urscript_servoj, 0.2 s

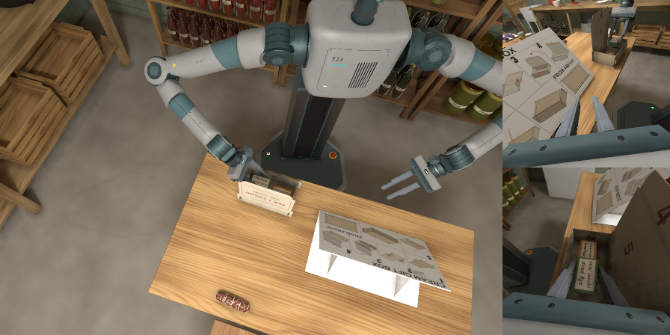R joints -13 71 -20 131 -102 44 -39, 366 -268 78, 20 61 -77, 95 -31 0, 54. L joints 24 74 -55 133 -102 31 -26, 418 202 145, 26 -72 -64, -94 -34 0, 30. Torso joints 799. Base. Camera 873 -321 1305, -42 1 -91, -2 100 2
servoj([-0.2288, 1.2384, -0.3494, 2.2807, -1.7889, 0.7753, -0.6731]) # right
rq_move(147) # right
servoj([0.4186, 1.2996, -0.9637, 2.3209, -1.7722, 0.5470, -0.4574]) # left
rq_move(196) # left
set_torso([0.799])
set_base([0.000, 0.000, 0.0000])

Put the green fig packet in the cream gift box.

servoj([-0.2252, 1.1706, -0.3957, 2.2075, -1.8221, 0.7717, -0.7357]) # right
rq_move(164) # right
servoj([0.4185, 1.2997, -0.9639, 2.3207, -1.7718, 0.5463, -0.4582]) # left
set_base([0.000, 0.000, 0.0002])
